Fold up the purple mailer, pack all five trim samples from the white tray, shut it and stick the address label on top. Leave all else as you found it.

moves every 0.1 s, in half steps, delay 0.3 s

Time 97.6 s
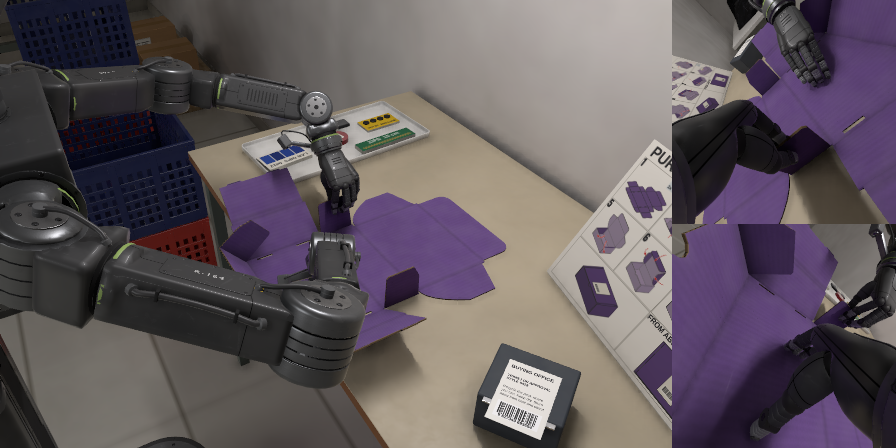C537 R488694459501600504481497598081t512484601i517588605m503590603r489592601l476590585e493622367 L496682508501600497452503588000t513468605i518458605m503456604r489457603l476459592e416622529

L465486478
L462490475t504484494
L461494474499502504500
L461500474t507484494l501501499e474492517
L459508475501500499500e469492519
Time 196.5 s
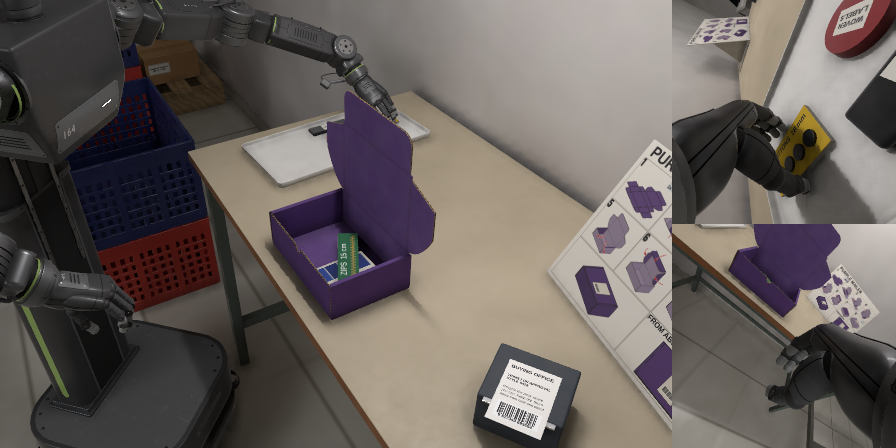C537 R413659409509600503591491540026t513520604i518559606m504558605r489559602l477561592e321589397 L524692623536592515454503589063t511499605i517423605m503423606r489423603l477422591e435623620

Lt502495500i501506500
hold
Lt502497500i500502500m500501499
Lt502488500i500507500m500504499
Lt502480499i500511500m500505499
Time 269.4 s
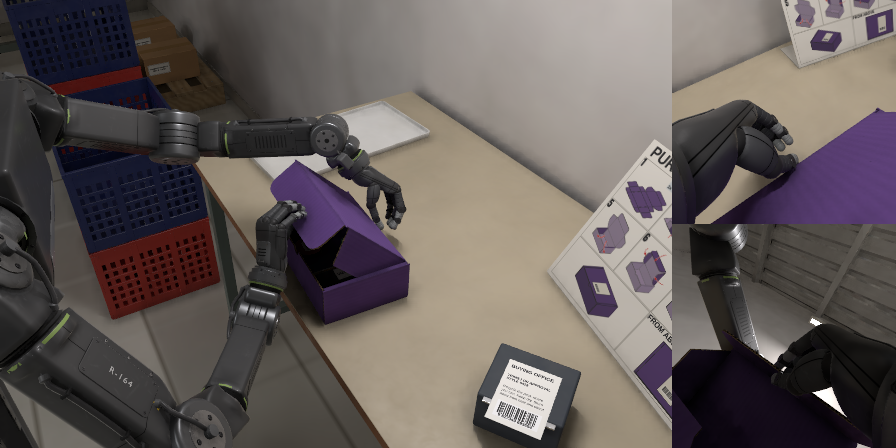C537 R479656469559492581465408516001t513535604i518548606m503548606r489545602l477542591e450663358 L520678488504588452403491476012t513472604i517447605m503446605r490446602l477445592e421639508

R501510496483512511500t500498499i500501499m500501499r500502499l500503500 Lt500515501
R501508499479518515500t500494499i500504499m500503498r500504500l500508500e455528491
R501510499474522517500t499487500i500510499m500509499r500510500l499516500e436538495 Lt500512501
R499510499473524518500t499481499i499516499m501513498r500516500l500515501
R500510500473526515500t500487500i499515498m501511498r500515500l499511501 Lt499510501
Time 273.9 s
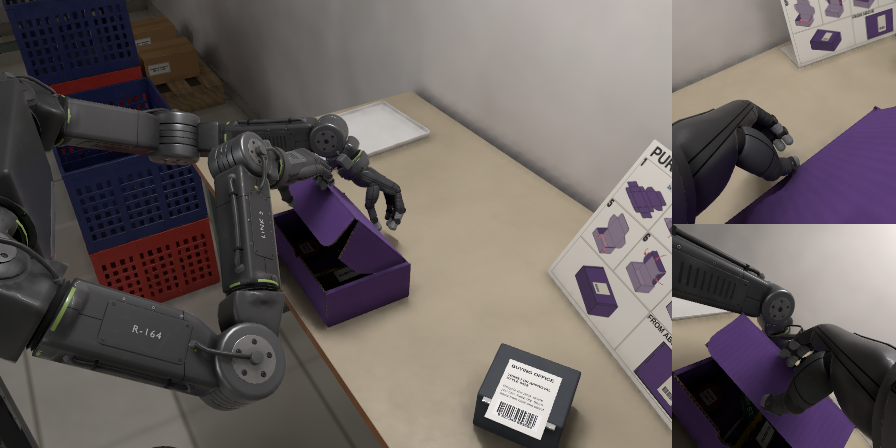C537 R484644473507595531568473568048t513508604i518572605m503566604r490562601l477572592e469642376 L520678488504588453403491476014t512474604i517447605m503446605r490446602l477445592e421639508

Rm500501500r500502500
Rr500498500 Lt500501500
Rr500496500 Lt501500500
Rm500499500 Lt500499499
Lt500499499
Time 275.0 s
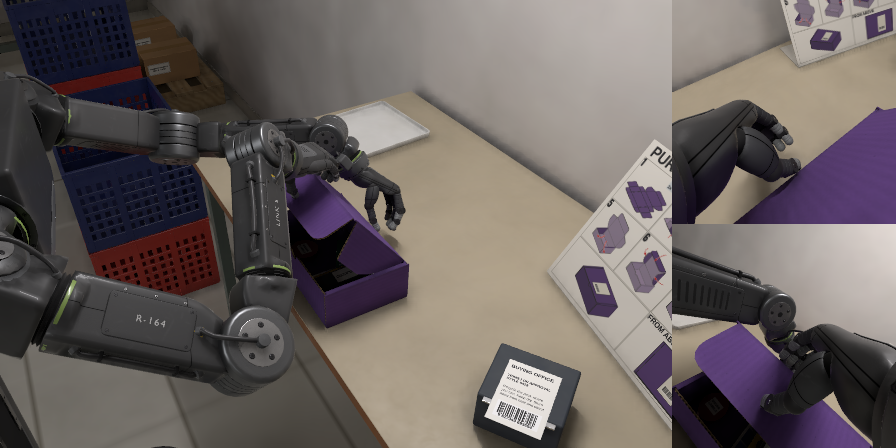C537 R486645474500595530569478569049t513508604i518570605m503570605r490571602l477572592e471638375 L520678488504588452403491476017t512476605i517447605m503446605r490446602l477445592e420639508

R503532489501498499500t498501500i500499500e503496475
R499536493506500494500
R497536494507500493500t497501501
R499538496507500493500
R499538499507500493500e480536488
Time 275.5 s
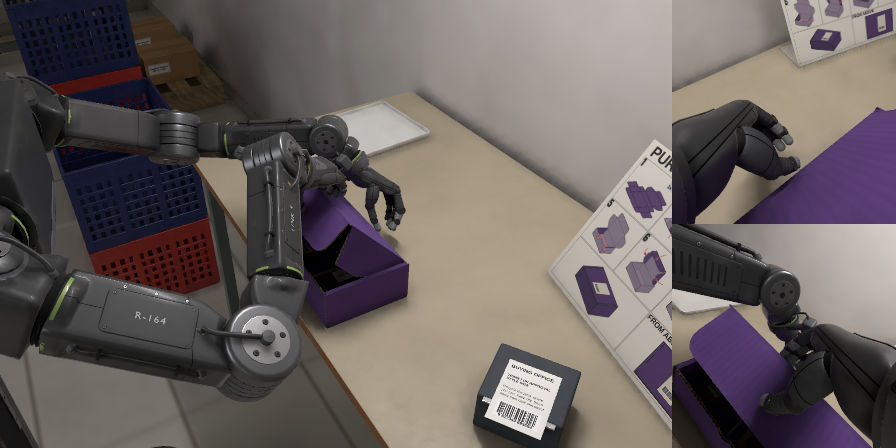C537 R488651471497596527567482572050t514508604i518570605m503570605r490571602l477572592e473635370 L520678488504588452403491476016t513475605i517447605m503446605r490446602l477445592e420639508

R497538497509500492500t498500500r500499500l500499500e476540487
R493538496511500489500t499507499i500496500m500498499r500494500l500494500
R490538493514500486500t500508499m500498500
R489538491516500485500
R486538491519500482500
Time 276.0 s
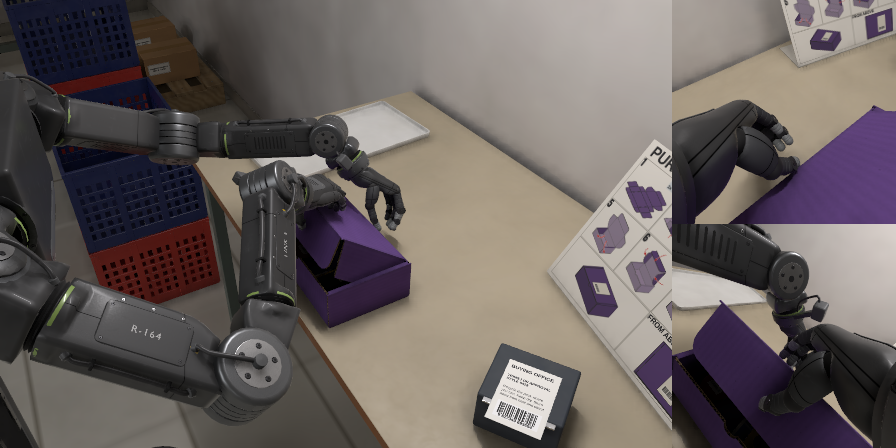C537 R487659471502594533565473571051t513506605i518570605m503570605r490569602l477570592e469643366 L520678488504588452403491476015t513474605i517447605m503446605r490446602l477445592e420639508

R483538488520500481500 Lt500501500
R482538487522500479500
R480536486521500482500
R483526488516500488500t499507500i499496500m500496500l500498500
Rt499505500r500499500
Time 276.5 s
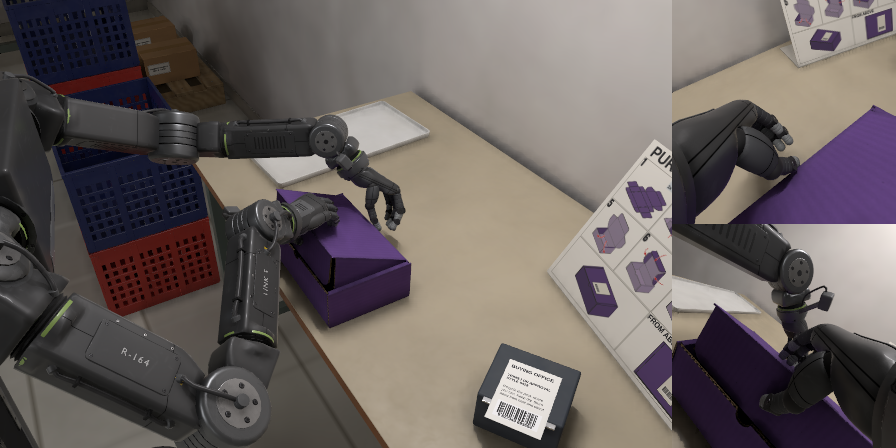C537 R485666469515587546560455566048t514508604i518569605m503570605r490566602l477566592e461652359 L520678488504588452403491476015t512474604i517447605m503446605r490446602l477445592e420639508

R494504497503500497500t499503500i500498500m500496499
Rt499501500i500499500m500497499
hold
Rt499501500m500498500
R496504493491500508500t499501500i501500500
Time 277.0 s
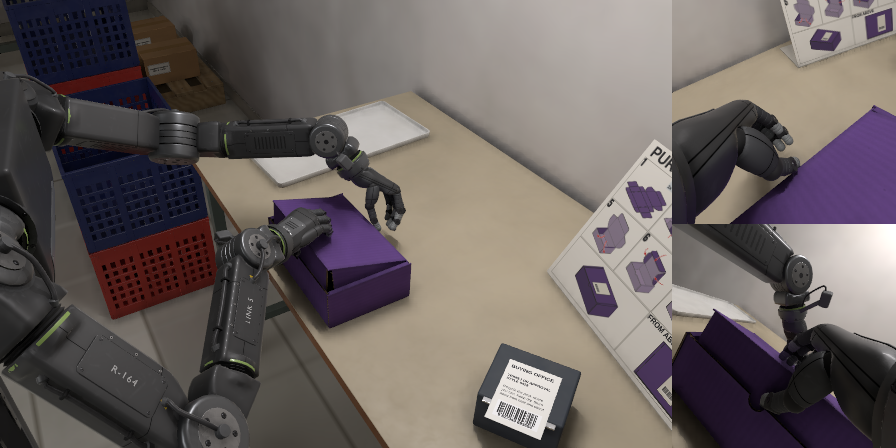C537 R483669468520583552557447563047t514509605i518568605m503569605r489567603l477564592e456657356 L520678488504588452403491476016t512475604i517447605m503446605r490446602l477445592e420639508

R495506489481498518500r500499500 L497496500
R495512486471498525500t499500500i500499500 L487472515503506497500
R493516487467498529500i499502500m500500499r500503499l500506500 L473442538509514494500
R494522491466500531500r500504499 L457430553514524492500
R493526496467500529500i500502500 L443436556519532490500
R496522499476500521500m500498500l500503500 L434450553520536489500
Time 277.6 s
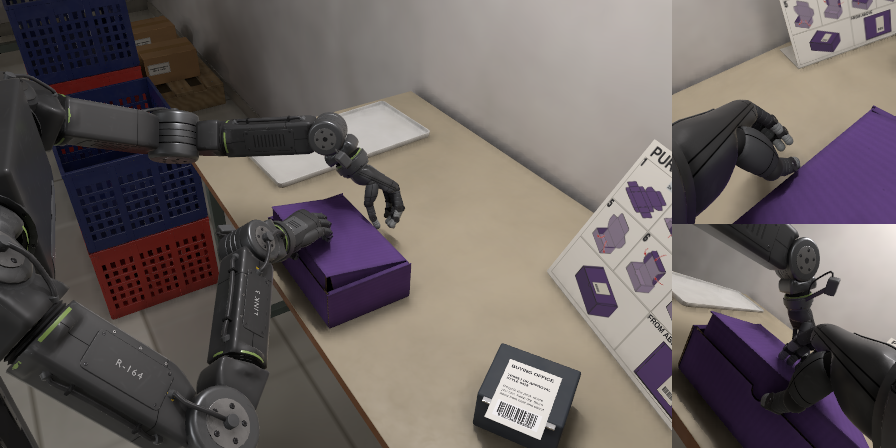C537 R482672466509591540562464569048t513509605i518568605m504570605r489568602l477565592e461652357 L518674490504589454403493479016t512475604i517447605m503446605r490446602l477445592e419638511

Rm500497501r500500501 L431460547521536488500
R497486491m500496501r500499500e514484500 L430468543523536489500
R497466480 L431470541523536489500
R499444470r500499500 L430476540521536490500
R501436466m499500500 L429476538520538489500
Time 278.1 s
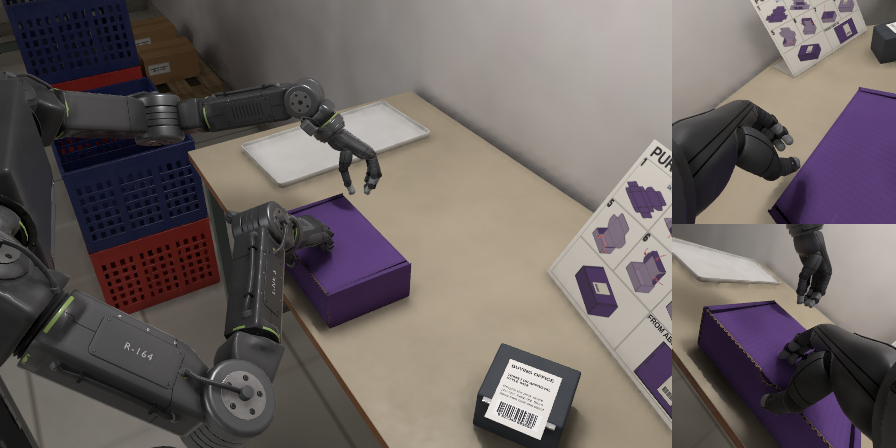C537 R481675465496597525566484573050t513509605i518570605m504572605r489571602l477572592e465648362 L505663502502595468400503503016t512475604i517447605m503446605r490446602l477445592e407635523

R499452476m500501500 L427478537520538489500
R500472486 L430480537521536490500
L447488526516526493500
hold
R499500499 L489498503503506500500
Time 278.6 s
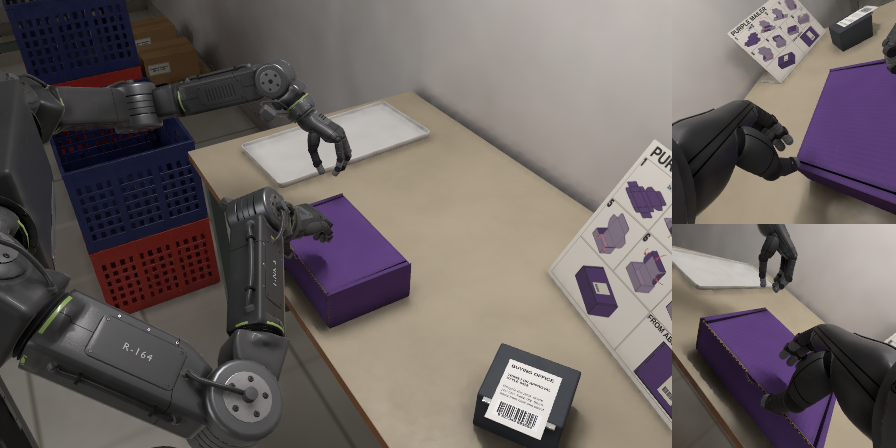C537 R481665460496597525566484573048t512509605i518570605m503569606r490570602l477572592e468643357 L490659511504599484405509531016t512475604i517447605m503446605r490446602l477445592e395633531

hold
hold
R515492455501502499500t500501500i500498500m500498500r500498500l500499500 L499498499
R530486413503504494500t500507500i500493500m500492500r500493500l500494500
R540480378504506490500t500511500i500488500m500489500r500488500l500489500
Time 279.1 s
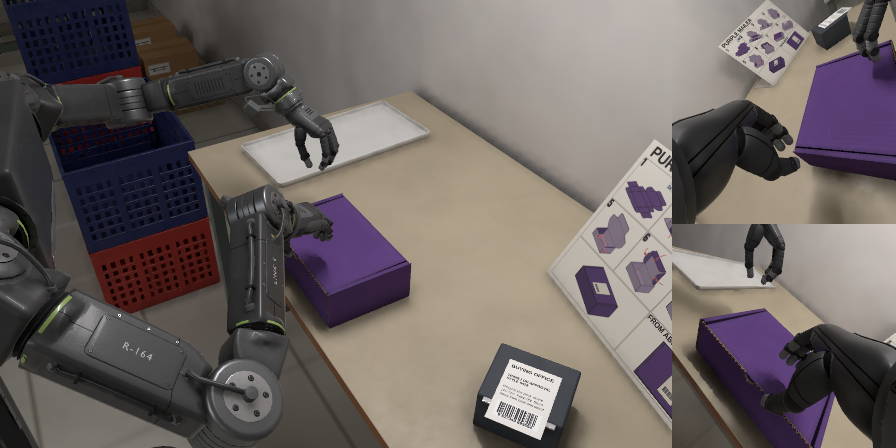C537 R482665460495597525566484573049t512509605i518570605m504569606r490570602l477572592e468643357 L487658513504599487407509537016t512475604i517447605m503446605r490446602l477445592e392632533

R540478369504508487500t500501500i500498500m500499500r500493500l500493500e472462371
R539476368506510486500t501510498i500495499m500497499r500494500l500494500e464452371
R535476369506510486500t500501500i500498500m500497500r500498500l500500499
R529476369507510485500t500504500i500495500m500495500r500498500l500498500
R526478366506512483500t500503500i500498500m500499500
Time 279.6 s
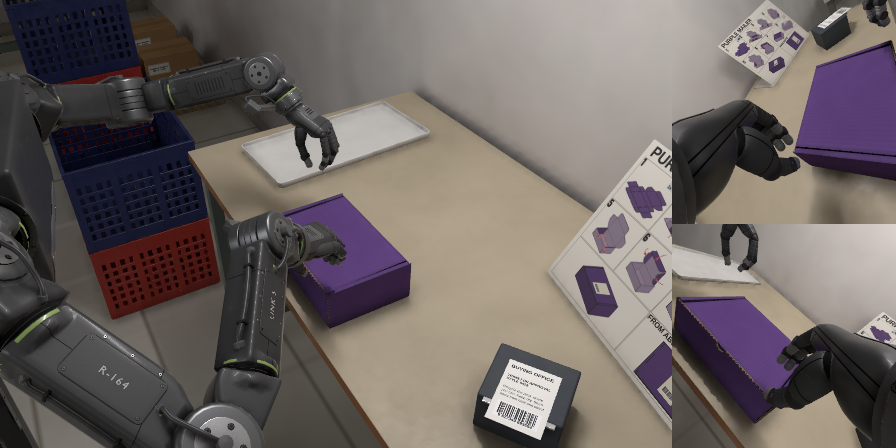C537 R490661437504596528568477569035t513516605i518563605m504563605r490561602l477562592e463637334 L487658513504599487408509537016t512475604i517447605m503446605r490446602l477445592e392632533

R522480365509514480500t501518495i500491498m500496498
R519482365509514478500t500503500i500499500m500498500
R516484364510516476500t501510498i500494499m500496499
R515490366509518475500t499492502i500504501m500501501
R510496373509516475500
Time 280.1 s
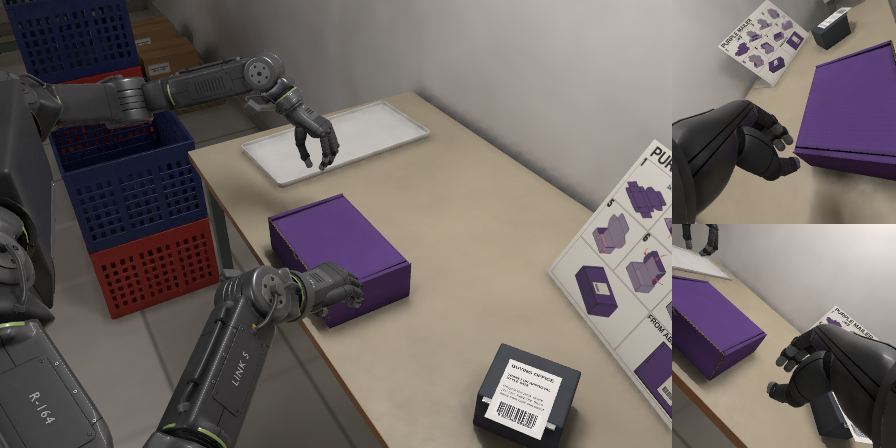C537 R496656408519592533570463561014t513529602i518554604m504557604r490559602l477560592e448622307 L487658513504599487407509537016t512475604i517447605m503446605r490446602l477445592e392632533

R509504380509516475500e444388468
R509512380509516475500e451418481
R515518374512518472500e451452484
R518526372515520469500e463476488
R522534373515522466500
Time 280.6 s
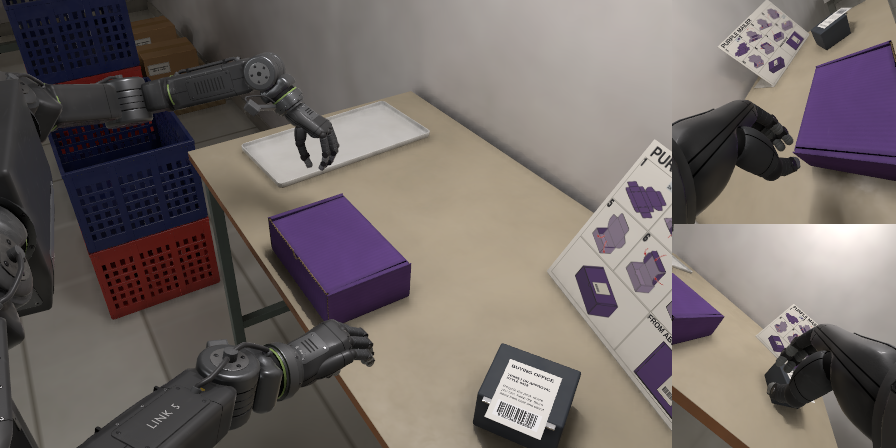C537 R500655380541584535569446548023t512522604i518558605m504558605r490559602l477560592e432597296 L487658513504599487407509537016t512475604i517447605m503446605r490446602l477445592e392632533

R527542376515522466500
R533548382515522466500
R527538413510516473500
R515522452506510483500
hold
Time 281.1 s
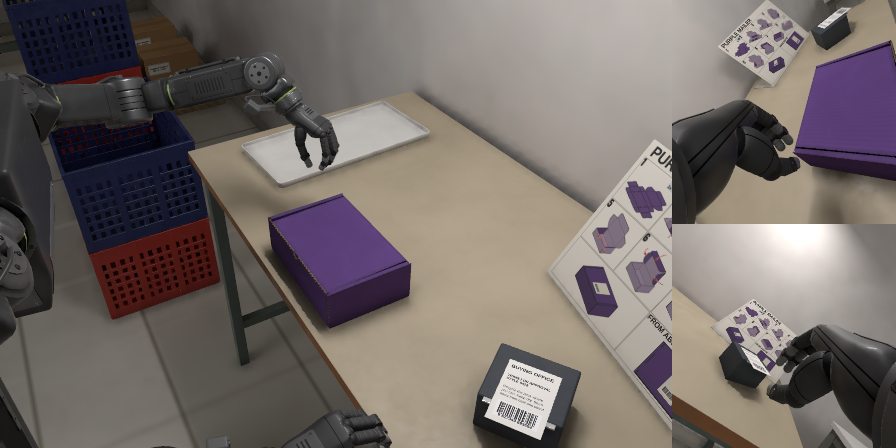C537 R507662352565567535560426531024t512521604i518558605m504558605r490559602l477560592e429596295 L487658513504599487407509537016t512475604i517447605m503446605r490446602l477445592e392632532

hold
hold
hold
hold
hold
